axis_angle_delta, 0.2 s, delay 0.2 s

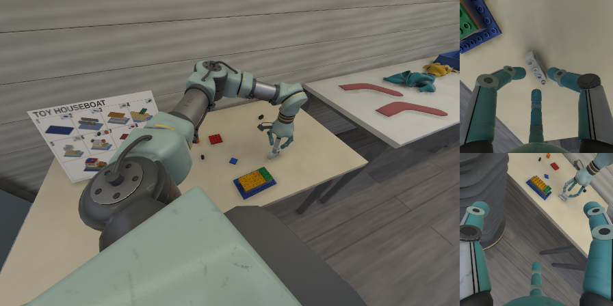R 385 -188 275, -4 82 -56, 100 3 -2, 142, tips 0 -82 147, 71 41 147, -71 41 147. L 555 277 71, 0 0 -100, 14 99 0, 38, tips 0 27 146, 23 -13 147, -23 -13 147. Base. Camera 78 58 576, 44 49 -75, 75 -67 0

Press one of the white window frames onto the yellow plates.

right position: 0.0 0.0 0.0
left position: 0.1 -0.3 -2.2; rotation: 0.03 0.01 -1.00 1.0; gripper: 3.8; thumb: 0.0 0.0 0.0; index: 0.0 0.0 0.0; middle: 0.0 0.0 0.0
base: 0.0 0.0 0.0
